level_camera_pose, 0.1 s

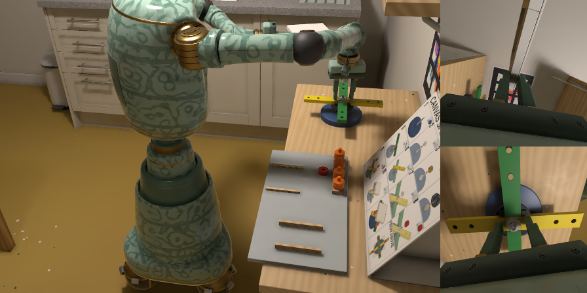R 379 783 1388, 0 100 0, -100 0 6, 42. L 250 696 1689, 100 3 -4, 3 -100 1, 15. Base. Camera 870, -3 57 82, 100 5 0
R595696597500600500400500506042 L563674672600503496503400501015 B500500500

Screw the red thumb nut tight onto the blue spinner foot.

R592690590501600500400501498042 L562674672600503496503400501007
